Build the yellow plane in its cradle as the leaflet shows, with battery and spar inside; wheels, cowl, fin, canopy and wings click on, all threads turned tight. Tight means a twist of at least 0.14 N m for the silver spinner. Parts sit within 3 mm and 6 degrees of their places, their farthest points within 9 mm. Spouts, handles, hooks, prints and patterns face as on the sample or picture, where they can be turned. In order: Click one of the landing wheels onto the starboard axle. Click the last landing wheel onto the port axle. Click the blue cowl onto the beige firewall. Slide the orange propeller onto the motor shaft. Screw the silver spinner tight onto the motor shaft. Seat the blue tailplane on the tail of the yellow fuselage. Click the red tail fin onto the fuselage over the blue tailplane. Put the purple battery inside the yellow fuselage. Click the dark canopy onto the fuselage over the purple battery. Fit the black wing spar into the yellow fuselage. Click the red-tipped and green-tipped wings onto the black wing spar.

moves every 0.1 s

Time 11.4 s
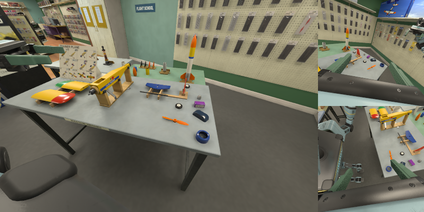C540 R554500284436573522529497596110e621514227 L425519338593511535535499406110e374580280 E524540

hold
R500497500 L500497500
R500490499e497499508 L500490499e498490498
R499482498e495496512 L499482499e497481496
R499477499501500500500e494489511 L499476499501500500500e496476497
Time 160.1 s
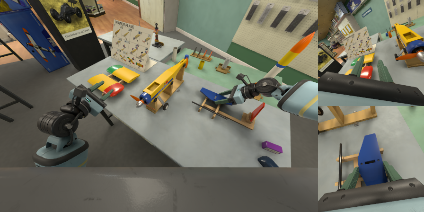C553 R588619355448577538559500581068e635552263 L445578339531518593567565465039e425622232 E500553

R493465501500498500500
R487457503500496500500
R481453503500494500500e498482507
R474453504500493500500
R470456506500493500500
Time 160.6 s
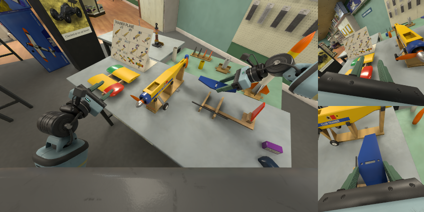C553 R578593357445577533551500586068e635543265 L445578339531518593567565465039e425622232 E500553

R465459507500492500500
R461464508500492500500
R457470508500493501500
R454473509500493501500e477487526
R451479510500493500500
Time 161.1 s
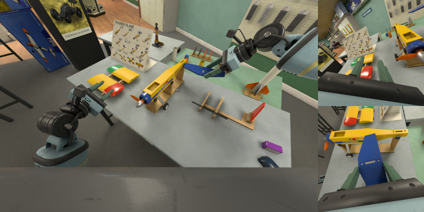C553 R555576361440576524538500593068e625537278 L445578339531518593567565465039e425622232 E500553

R449484510500493500500
R448490510500493501500
R448492511501493501500
R447495511501493500500
R448497511500494500500
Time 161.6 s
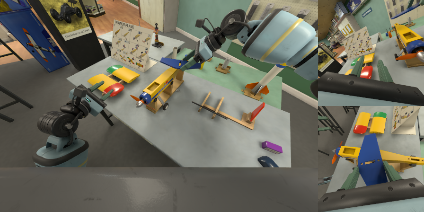C553 R526571367437576516525500597068e606535293 L445578339531518593567565465039e425622232 E500553

R453499510500496501500e461497520
R460500508500497501500
R471499506
R481500504
R491500502 L500500500
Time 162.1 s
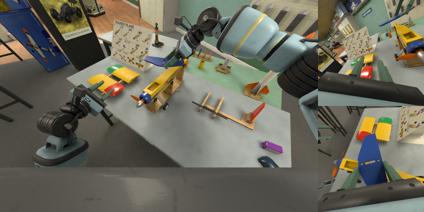C553 R510570371436576513521500598068e589534300 L445578339531518593567565465039e425622232 E500553

hold
hold
hold
hold
B501501498
B506505493
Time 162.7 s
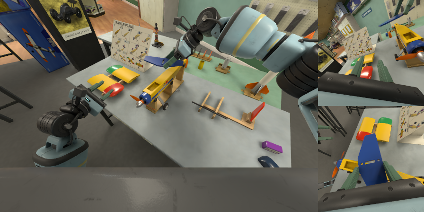C553 R509570371436576514521500598068e589534300 L445578339531518593567565465039e425622232 E500553

B512511485
B518517478
B523522471
B528526466
B532529461
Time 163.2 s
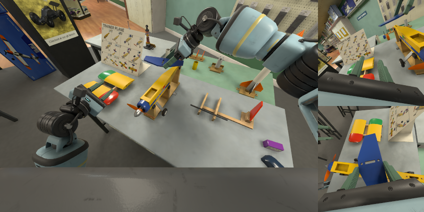C553 R509570371436576514521500598068e589534300 L445578339531518593567565465039e426622229 E500553

B535531457
R499501502 B537532455
B538533454
B537533455
B535532457
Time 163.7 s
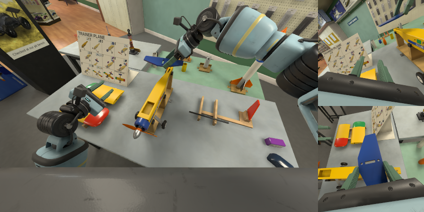C553 R509570371436576514521500598068e589534300 L445578339531518593567565465039e425622232 E500553

B533530460
B529526464
B525522469
B520518476
B514513483
